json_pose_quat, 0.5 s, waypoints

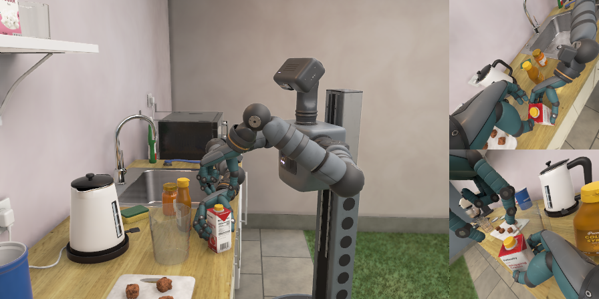R 451 275 52, 1 87 -49, 100 -1 0, 46, tips 16 15 124, 21 75 125, 4 78 125, -13 76 122, -28 74 109. L 448 279 160, 0 0 -100, -69 72 0, 40, tips 15 -19 124, 24 -74 125, 6 -74 125, -10 -40 66, -22 -39 60. Camera 700 1120 474, -29 -93 -23, -95 30 0
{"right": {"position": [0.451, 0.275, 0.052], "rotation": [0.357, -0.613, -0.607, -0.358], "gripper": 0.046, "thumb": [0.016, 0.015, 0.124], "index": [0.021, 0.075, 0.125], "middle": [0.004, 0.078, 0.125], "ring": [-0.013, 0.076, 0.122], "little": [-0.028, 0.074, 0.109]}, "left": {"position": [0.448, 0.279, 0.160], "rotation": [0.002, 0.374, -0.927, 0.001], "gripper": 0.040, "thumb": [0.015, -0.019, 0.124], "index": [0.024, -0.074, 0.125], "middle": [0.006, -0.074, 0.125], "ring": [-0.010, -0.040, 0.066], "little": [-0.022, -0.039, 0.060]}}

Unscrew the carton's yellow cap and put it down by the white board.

{"right": {"position": [0.451, 0.276, 0.051], "rotation": [0.357, -0.614, -0.606, -0.359], "gripper": 0.030, "thumb": [0.016, 0.036, 0.121], "index": [0.021, 0.062, 0.123], "middle": [0.004, 0.069, 0.124], "ring": [-0.012, 0.073, 0.121], "little": [-0.028, 0.070, 0.109]}, "left": {"position": [0.446, 0.278, 0.149], "gripper": 0.041, "thumb": [0.015, -0.018, 0.124], "index": [0.024, -0.075, 0.126], "ring": [-0.010, -0.040, 0.065], "little": [-0.021, -0.039, 0.060]}}
